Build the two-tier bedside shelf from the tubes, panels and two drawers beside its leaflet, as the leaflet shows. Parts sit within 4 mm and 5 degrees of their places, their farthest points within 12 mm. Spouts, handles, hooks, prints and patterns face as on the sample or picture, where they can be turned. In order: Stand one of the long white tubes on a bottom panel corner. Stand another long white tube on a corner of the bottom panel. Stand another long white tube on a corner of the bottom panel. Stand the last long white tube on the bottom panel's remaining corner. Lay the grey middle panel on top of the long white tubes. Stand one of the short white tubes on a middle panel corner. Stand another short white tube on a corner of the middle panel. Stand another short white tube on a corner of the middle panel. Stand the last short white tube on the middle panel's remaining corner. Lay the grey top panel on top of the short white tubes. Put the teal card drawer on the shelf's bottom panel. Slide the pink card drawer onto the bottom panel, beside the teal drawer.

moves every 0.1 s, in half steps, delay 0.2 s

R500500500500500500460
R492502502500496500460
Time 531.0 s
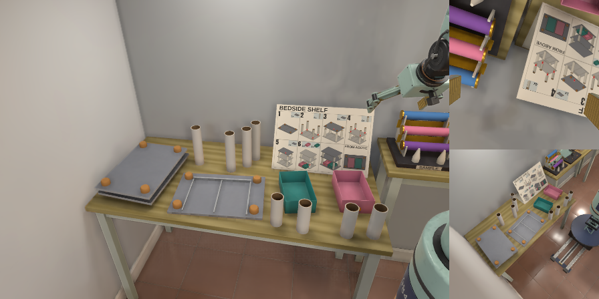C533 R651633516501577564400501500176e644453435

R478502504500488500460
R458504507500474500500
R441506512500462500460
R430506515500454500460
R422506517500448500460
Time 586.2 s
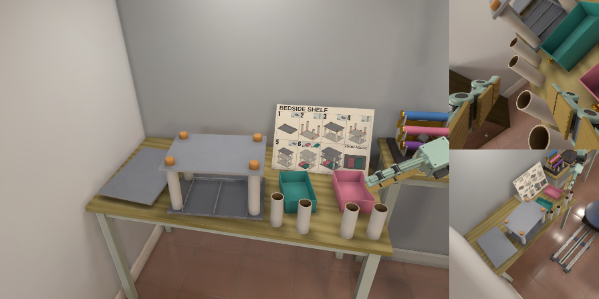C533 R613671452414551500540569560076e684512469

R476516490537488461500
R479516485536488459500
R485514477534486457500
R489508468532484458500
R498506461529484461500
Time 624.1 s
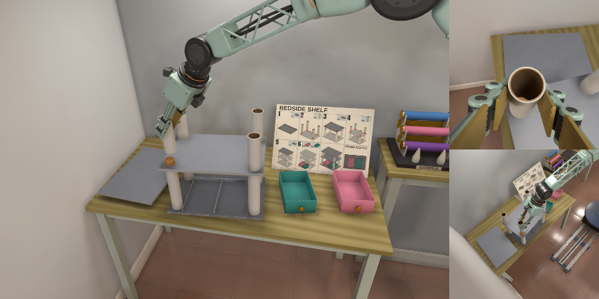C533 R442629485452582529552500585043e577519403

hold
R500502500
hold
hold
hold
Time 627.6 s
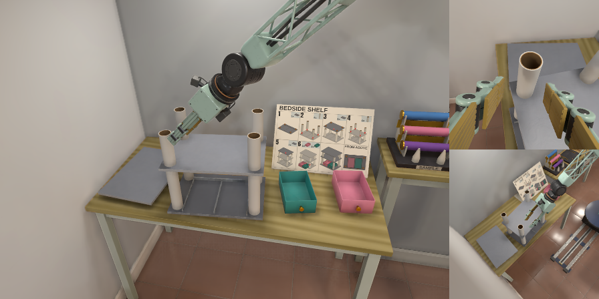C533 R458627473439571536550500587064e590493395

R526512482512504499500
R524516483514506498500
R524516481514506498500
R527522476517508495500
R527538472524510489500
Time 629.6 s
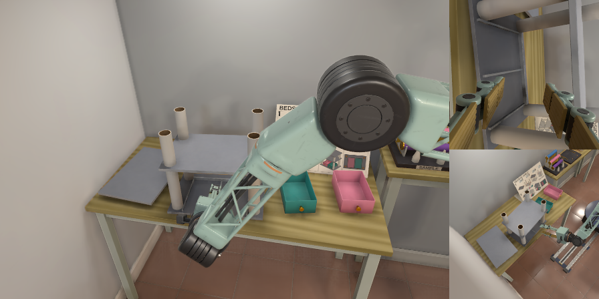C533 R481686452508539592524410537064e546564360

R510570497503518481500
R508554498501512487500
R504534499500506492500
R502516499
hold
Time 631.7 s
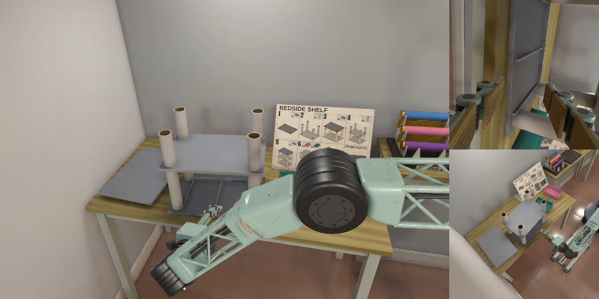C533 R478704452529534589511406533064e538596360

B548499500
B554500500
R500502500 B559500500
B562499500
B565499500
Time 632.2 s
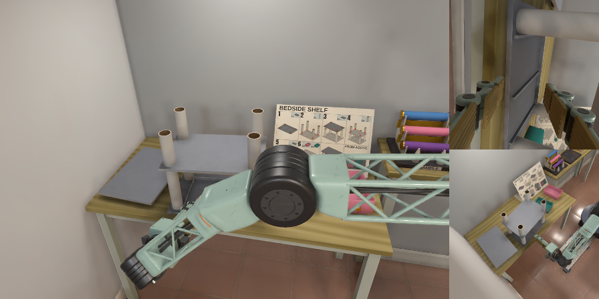C533 R454704458530534589511406533064e513596367

B568499500
B569499500
B568499500
B565500500
B563500500
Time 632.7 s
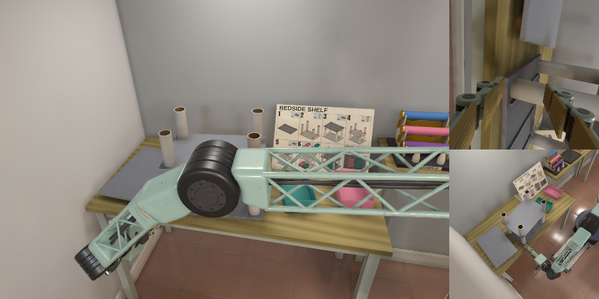C533 R417704468530534589511406533064e478597376

B560499500
B555499500
B550499499
B543500500
B536500500
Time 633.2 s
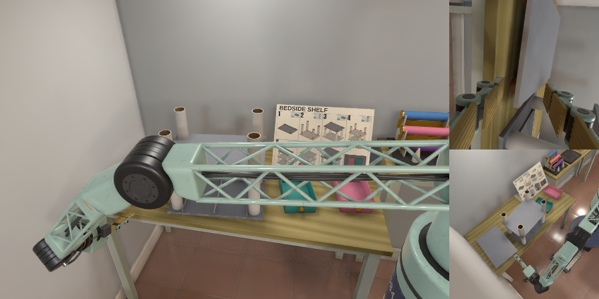C533 R387704476530534589511406532064e448597383

B528499500
B520500500
B511500500
hold
hold
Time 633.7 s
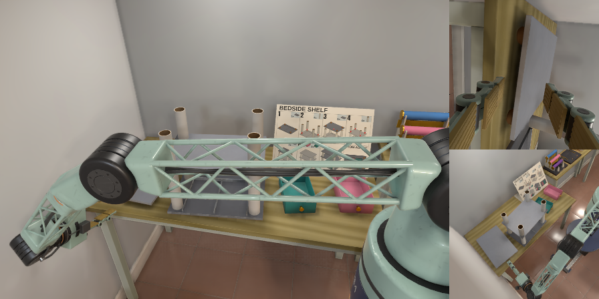C533 R374704479531534589511406532064e435597386

hold
hold
hold
hold
R508508512500500500468
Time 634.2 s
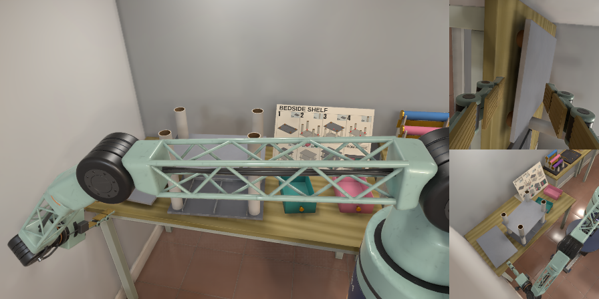C533 R374704479530534589511406532064e435597386

R515514525
R522520533
R524520533
R524522535
R523520537
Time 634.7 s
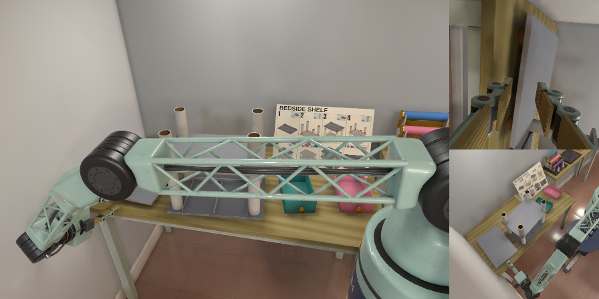C533 R379708486530534589511406532032e436598390

R517514533
R512506528
R509500525
R509498525
R508498521502500499500
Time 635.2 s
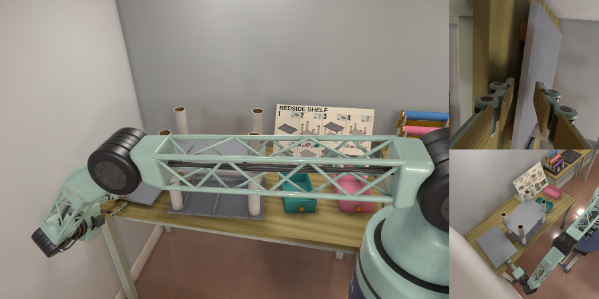C533 R382711493530534589511406532032e437598396

R504498515506500498500
R502494506515500496500
R500488500525500491500
R499486496530498490500
R498486494530498490500
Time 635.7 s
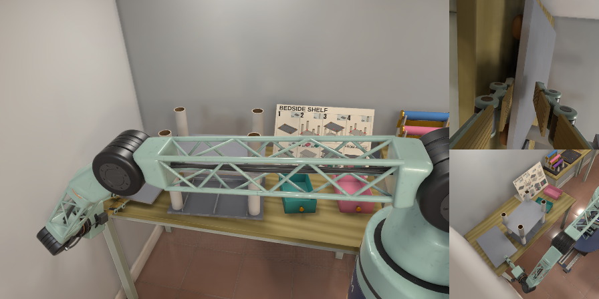C533 R383709496532523592507403522032e438605397

R498488494527498493500
R499492496519500495500
R499496498512500497500
hold
hold
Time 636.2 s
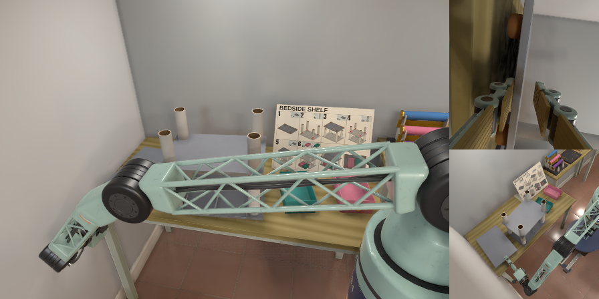C533 R383707495533507594502400506032e440621394

hold
hold
hold
R502500499
hold
R502500501
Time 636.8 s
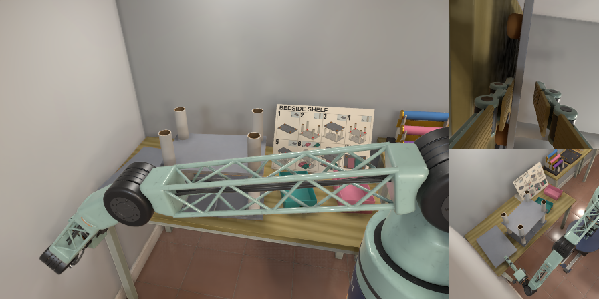C533 R383707495532506594502400506032e440622394

hold
hold
hold
R500498500500500500468
hold
hold
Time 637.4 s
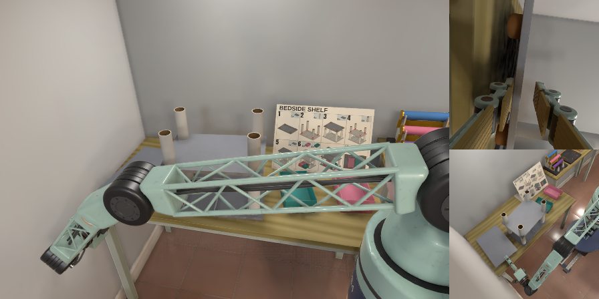C533 R383707496532506594502400506032e440621394

hold
hold
hold
hold
hold
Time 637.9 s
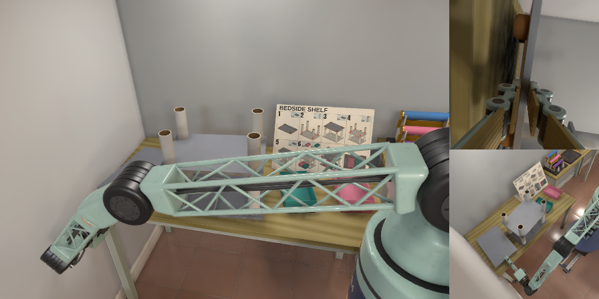C533 R383707496532506595502400506011e440621394

R500494500
R500480500502500499500
R500458500506500498500
R500438500508502498500
R500422500508502498500
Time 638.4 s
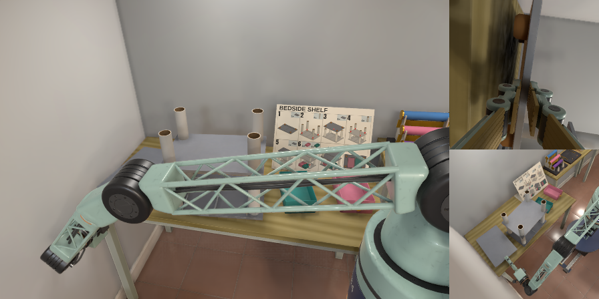C533 R383704496531506595502400505011e439616394

R499404502508502498500
R499392504508502498500
R500390506
R502388506
R504386507504502499500
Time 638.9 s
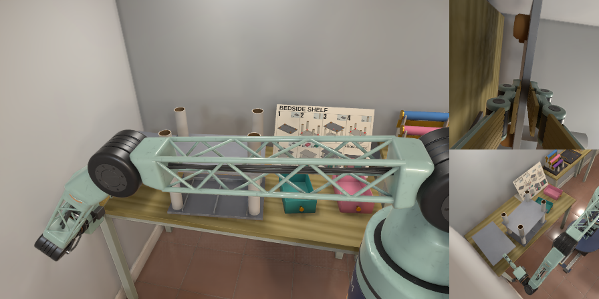C533 R383681496530502595501400501011e437592395

R510386508506498498500
R515388508506496498500
R521392509504496499500
R527392509502496499500
R536396509504494499500
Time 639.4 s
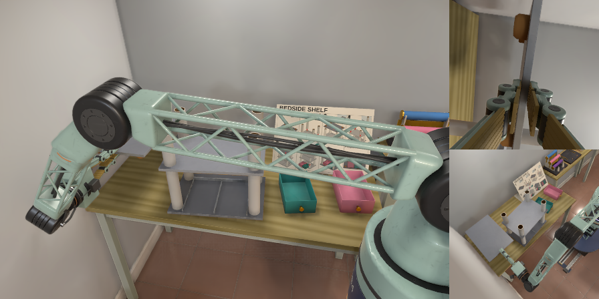C533 R386652498525501597501400501011e440559396

R544402509504490499500
R555410510504486499500
R568414512504482499500
R579426516504480499500
R587440515504480499500
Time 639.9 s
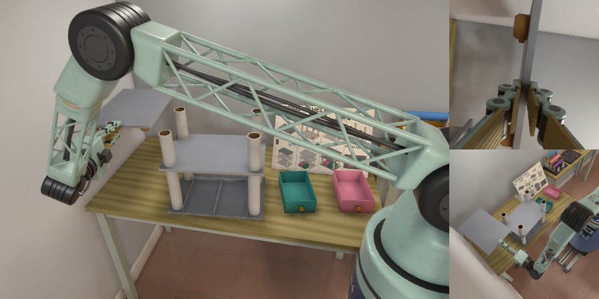C533 R397627500507501600500400501011e453522398

R594456516504478501500
R602468515504476501500
R606478516504474501500
R606486516504472501500
R600490518504474501500
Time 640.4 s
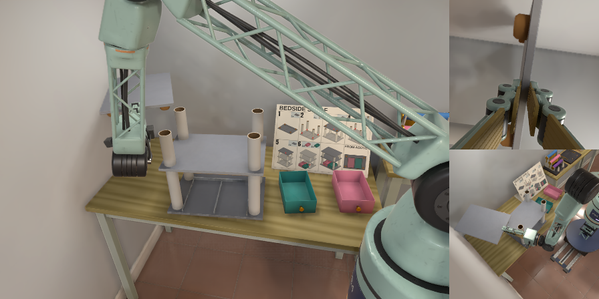C533 R422614502475501597500400501011e472498411

R586492518504476501500
R571490516504476501500
R560490515505478503500
R554492514505478503500
R549492513505476503500
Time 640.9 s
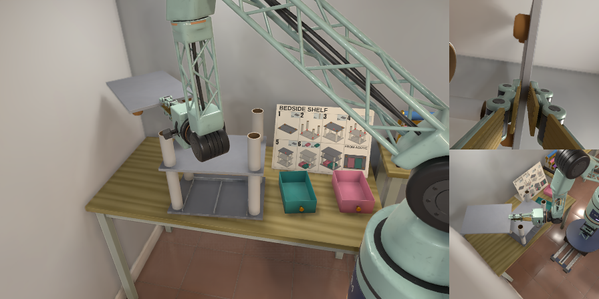C533 R445612505446502584499400502011e492492436

R545490514505474503500
R543490513503474503500
R541490514503474503500
R539490514504472505500
R535488515505470505500
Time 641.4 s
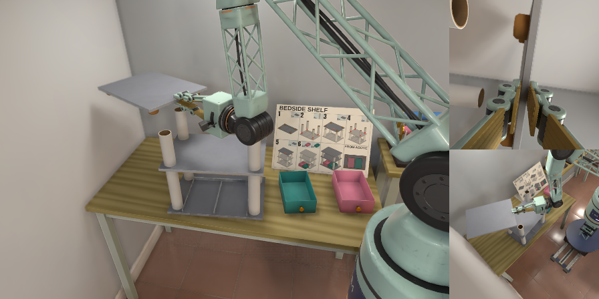C533 R458610506426502567499400502011e517490459

R533488516504470505500
R533486516503468503500
R529486515503466503500
R525486516503468503500
R519488516503476503500
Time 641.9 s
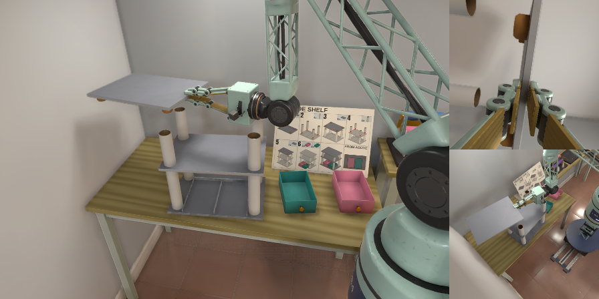C533 R467606508407501536500400501011e548488473

R512490513503482503500
R507492509502486506500
R504496505502492506500
R504496505502498506500
R502498501
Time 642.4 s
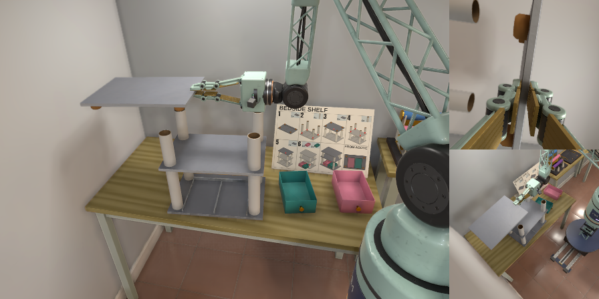C533 R471604511401500516500400500011e560488477

hold
R501500502501498504500
hold
hold
B498500500
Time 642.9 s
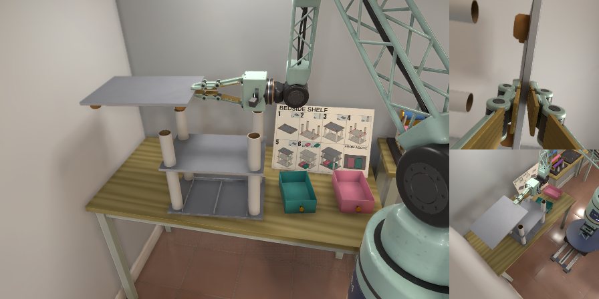C533 R471604511401499516501400500011e560488478

B491501500
B479501500
R504496499502500506500 B467500500
R504498501 B456500499
B448501499
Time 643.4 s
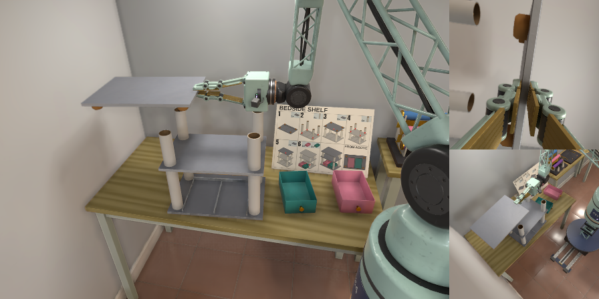C533 R476604509401499516501400500011e567488476

B442501499
B439500499
B438500500
B440501500
B446501499
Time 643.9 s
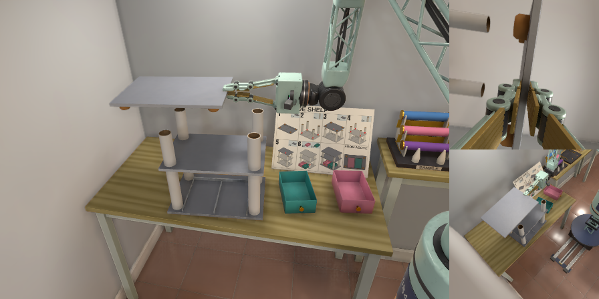C533 R505604503401499516501400500011e597489469

B453500499
B462500500
B472500500
B485500500
hold
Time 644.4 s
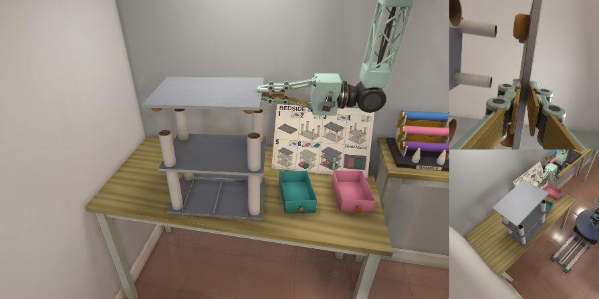C533 R531604497401498516502400500011e620489464

hold
hold
hold
hold
R500498500
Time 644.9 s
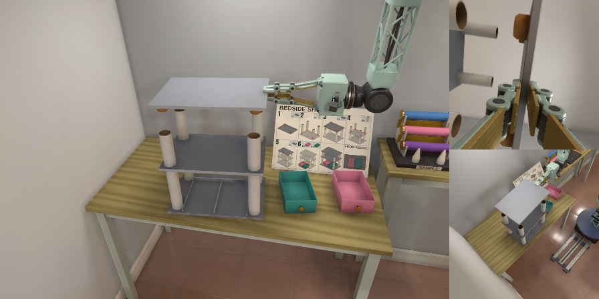C533 R532604496401498516502400500011e621489463

hold
hold
R500512500
R498526499
R496544499
R495554497499498504500
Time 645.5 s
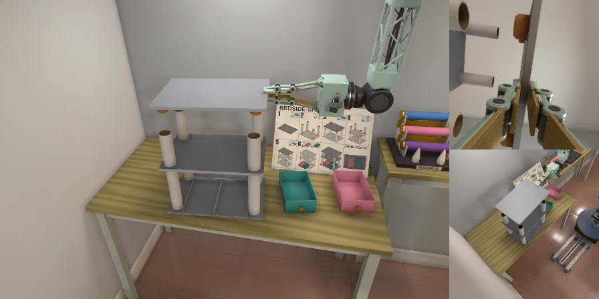C533 R533607496401498516501400499011e621491465

R498556501
R498550501
R499536498
R499522498500502500500
R499510498
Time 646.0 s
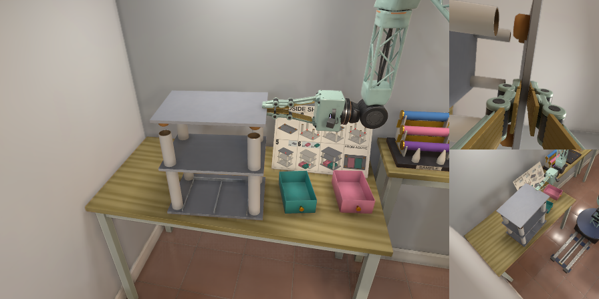C533 R532620496401497516503400500011e618504473

R500502500
hold
hold
R500506500
R498514499
